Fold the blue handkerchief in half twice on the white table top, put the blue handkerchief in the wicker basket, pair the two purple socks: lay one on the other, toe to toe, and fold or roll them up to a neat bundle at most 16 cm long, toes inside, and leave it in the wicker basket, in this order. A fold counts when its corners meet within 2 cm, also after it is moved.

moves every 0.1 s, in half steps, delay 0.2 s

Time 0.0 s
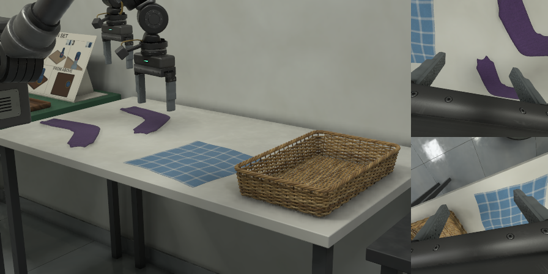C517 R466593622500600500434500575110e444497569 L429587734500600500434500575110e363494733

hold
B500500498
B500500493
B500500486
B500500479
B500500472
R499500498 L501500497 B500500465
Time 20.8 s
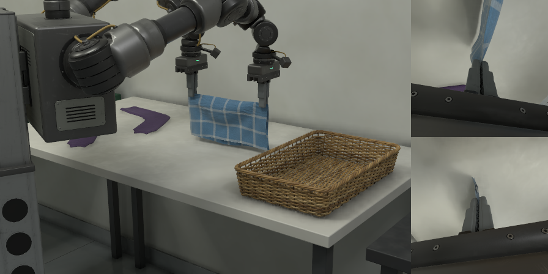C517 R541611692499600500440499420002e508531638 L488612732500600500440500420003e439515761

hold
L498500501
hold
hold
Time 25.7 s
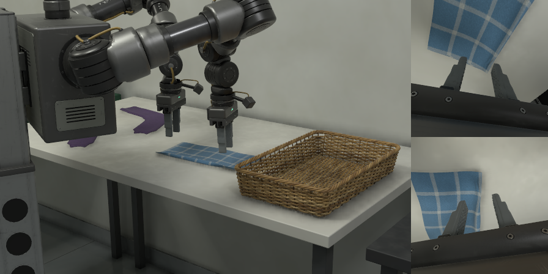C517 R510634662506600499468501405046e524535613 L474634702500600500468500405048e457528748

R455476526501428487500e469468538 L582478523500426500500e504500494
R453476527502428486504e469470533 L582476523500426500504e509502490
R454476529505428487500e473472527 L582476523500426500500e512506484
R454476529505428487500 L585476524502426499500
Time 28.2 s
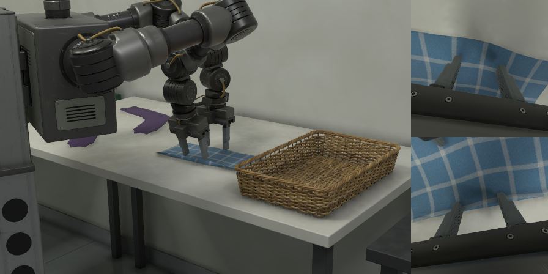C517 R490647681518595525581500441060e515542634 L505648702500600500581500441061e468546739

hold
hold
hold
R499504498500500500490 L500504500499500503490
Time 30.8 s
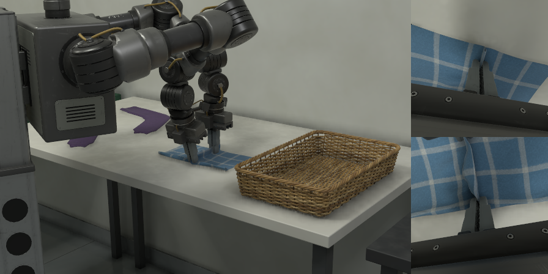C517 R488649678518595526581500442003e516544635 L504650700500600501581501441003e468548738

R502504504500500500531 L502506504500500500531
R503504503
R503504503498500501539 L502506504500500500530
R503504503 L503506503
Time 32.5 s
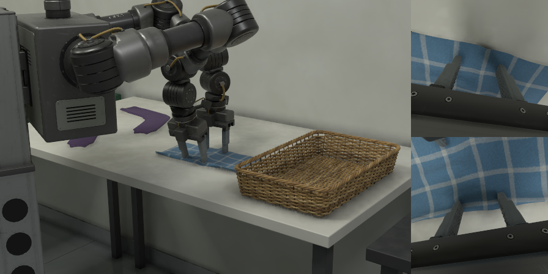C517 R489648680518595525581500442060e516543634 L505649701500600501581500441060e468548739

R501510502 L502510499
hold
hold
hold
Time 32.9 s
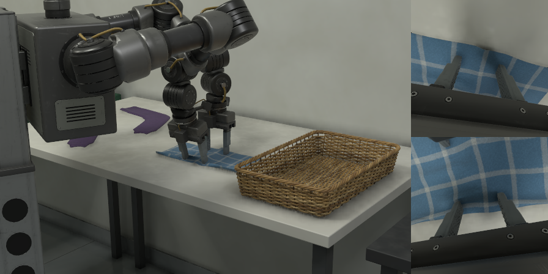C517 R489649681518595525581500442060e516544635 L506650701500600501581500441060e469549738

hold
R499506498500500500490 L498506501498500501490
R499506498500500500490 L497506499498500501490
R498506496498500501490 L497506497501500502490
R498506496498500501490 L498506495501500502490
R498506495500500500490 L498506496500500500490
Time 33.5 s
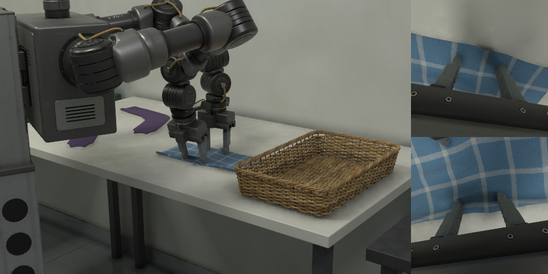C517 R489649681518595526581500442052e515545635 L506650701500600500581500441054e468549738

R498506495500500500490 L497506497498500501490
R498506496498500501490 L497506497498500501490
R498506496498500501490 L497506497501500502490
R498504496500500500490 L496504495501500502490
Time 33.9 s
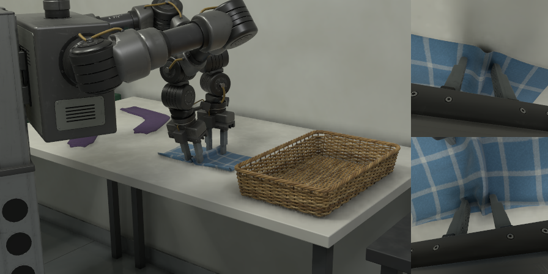C517 R489649680519595526581500441033e515544635 L505650700500600500581500441040e469549738

R498502495500500500490 L496500495500500500490
R498500495498500501490 L497500497500500500490
R498500496498500501493 L497500499500500500490
R497502497500500500495 L497500497500500500490
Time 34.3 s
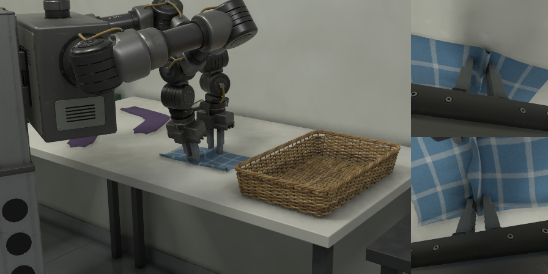C517 R488649679519595526581500441013e515544635 L505650699500600501581500441021e469549738

Re497498503 L498500496500500500495
R498500496 L498502496
hold
hold
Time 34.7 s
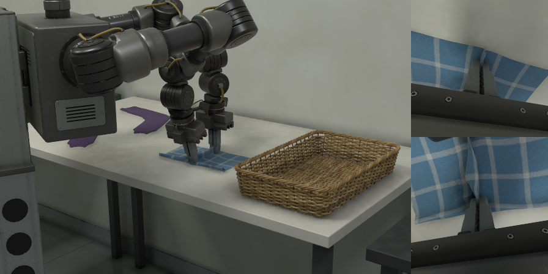C517 R488649679518595525581500441003e515544635 L504650699500600501581500441003e469549738

hold
R501482497500504500500 L502482499500506500500
R503460497500510500500 L503462497500510500500
R504442494 L506442493500508500500e492450497
R507436490 L505436491
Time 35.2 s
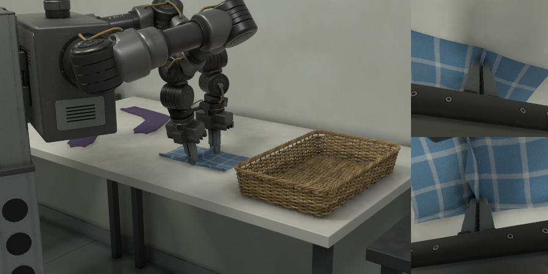C517 R488648678518595525580500441003e515543635 L504649699500600501580500441003e469548737

R512434484 L512434484
R521436473e509438450 L519436474
R531436460e513440435 L531436460
R539434450e518444418 L541434449
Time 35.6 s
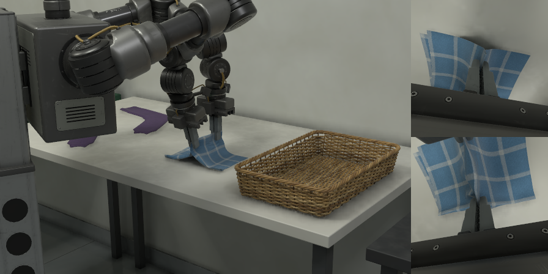C517 R489636677520595525578500438003e515532631 L506637697500600500578500438003e468539736

R547436442e522446401 L548436440
R549442437 L549442437
R551444436 L549442437
R546448440 L546446440
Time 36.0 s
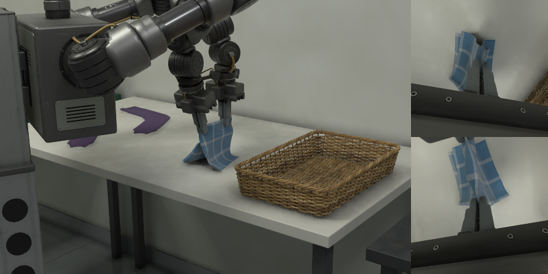C517 R497623667519595525578500438003e518521615 L513624688500600500578500438003e469531725

R537456455 L536458453
R525470467 L525472467
R513486485 L513486485
R505496496
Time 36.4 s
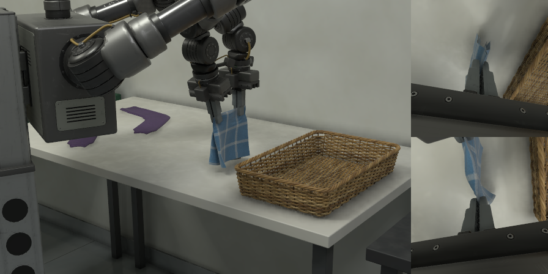C517 R506612656519595525578500438003e520514595 L522613676500600501578501438003e471527708

L501500502
hold
hold
hold
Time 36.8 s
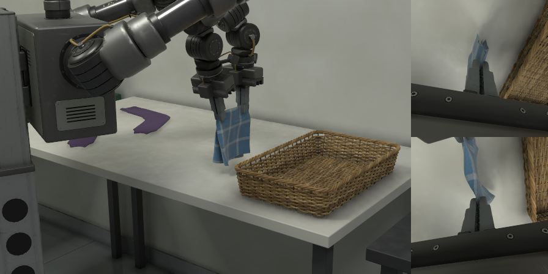C517 R508610654519595524578500438003e520513591 L524611674500600500578500438003e471527705

hold
hold
hold
hold
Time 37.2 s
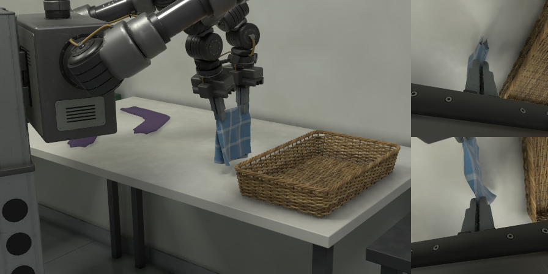C517 R508610653519595524578500438003e520513591 L524611674500600501578500438003e471527705

hold
hold
hold
hold
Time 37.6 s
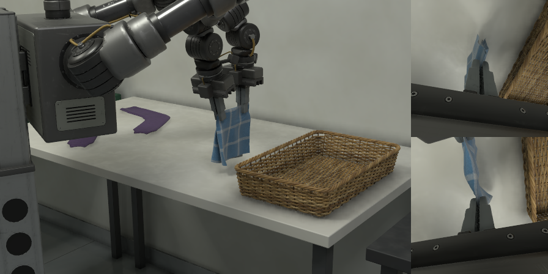C517 R508610654519595524578500438003e520513591 L524611674500600500578500438003e471527705

hold
hold
hold
hold
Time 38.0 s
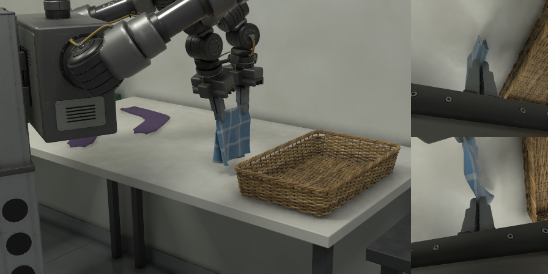C517 R508610654519595524578500438003e520513591 L524611674500600500578500438003e471527705

hold
hold
hold
hold
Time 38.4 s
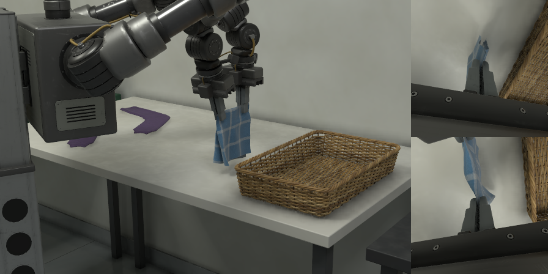C517 R508610654519595524578500438003e520513591 L524611674500600500578500438003e471527705

hold
hold
hold
hold
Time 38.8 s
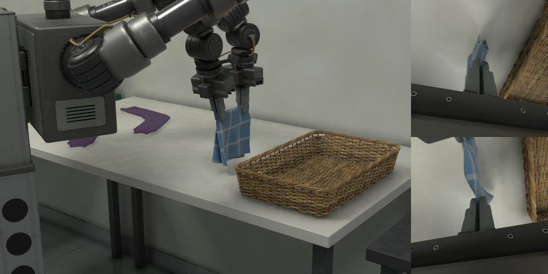C517 R508610654519595524578500438003e520513591 L524611674500600500578500438003e471527705

hold
hold
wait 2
R492522508 L492524506
R480544515e509526544 L480546515
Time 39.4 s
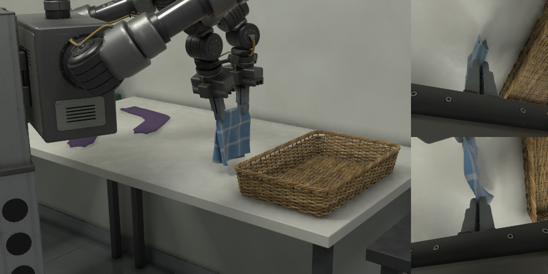C517 R508610654519595524578500438003e520513591 L524611674500600500578500438003e471527705

R460552533e500526579 L461552535
R443544549e485518600 L444542551
R429540557e476518613 L429538557
R427540556e469522614 L427540556
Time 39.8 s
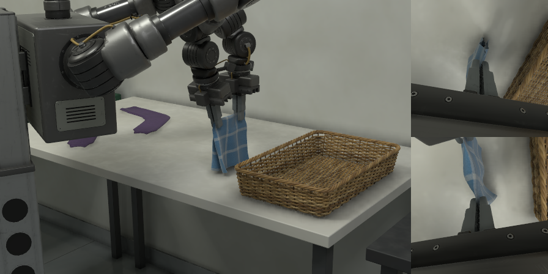C517 R504617656519595524578500438003e521517599 L520618676500600501578501438003e472530711

R431548552e468532610 L431548552
R439556549e465544605 L440556548
R443564545e468554595 L443564545
R445568544e466560587 L445568544
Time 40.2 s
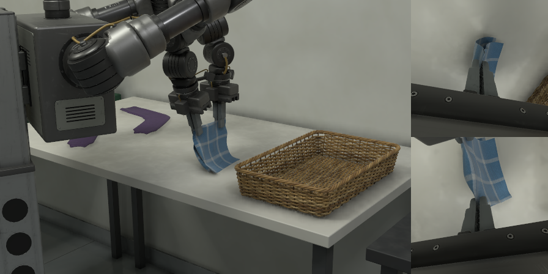C517 R490626668520595524578500438003e515522622 L506627688500600500578500438003e468533730

R444568542e463562580 L445568544e487536550
R444564542 L447564543
R449552538e470560557 L450552540
R457536532e482560539 L457538532
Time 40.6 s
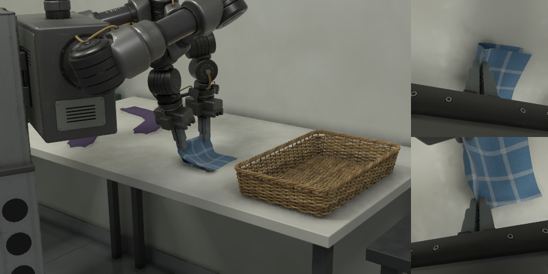C517 R479639677519595524578500438003e508534641 L495640697500600500578500438003e465541741

R476518519 L478518519
L492506506
hold
hold
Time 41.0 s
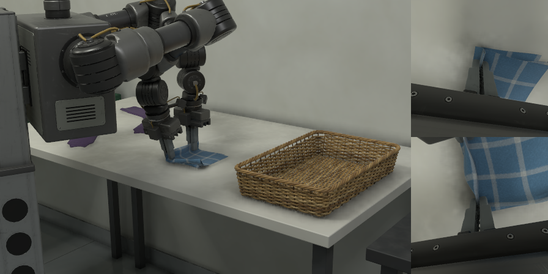C517 R470647683519595524578500438004e503544650 L487648703500600500578500438003e463546748

hold
hold
R496498502 L499498503491500489500
R495496504 L495498504481500478500
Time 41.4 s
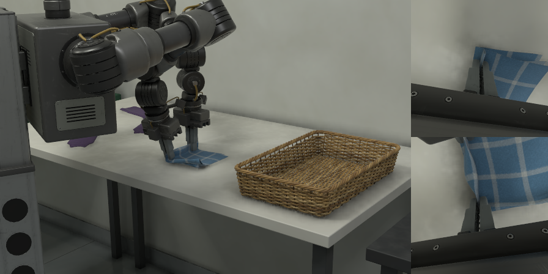C517 R470647683520595524578500438004e502545650 L487648703500600500578500438003e462546749

R492496508 L492496506476500471500
R491496509 L490494507476502469500
R490496507 L492492506476500469500
R492494506 L493492503476500469500
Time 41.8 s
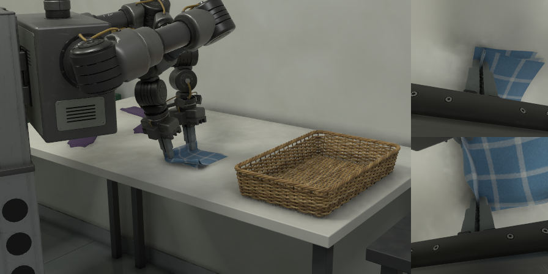C517 R470647684519595524578500438003e502544650 L486648704512599490577485438003e456548759

R492494506 L493490503476500469500
R492494506 L491492504474500470500
R490496507 L490492507473500468500
R491496509 L486492508476500469500e391562559
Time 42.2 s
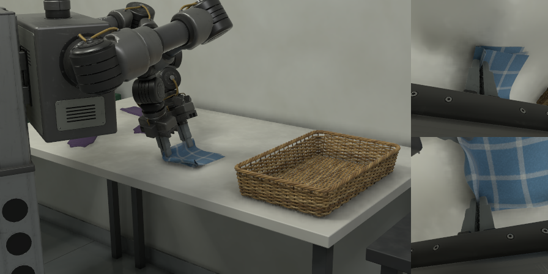C517 R468646685519595524578500438003e500543652 L484646705533591474571459443003e440556775

R489498509 L483496512479500472500e394558547
R485500511 L482500514481500476500e398554536
R483504512e491514510 L481506517486500482500
R484506514e495520509 L478506519491500489500
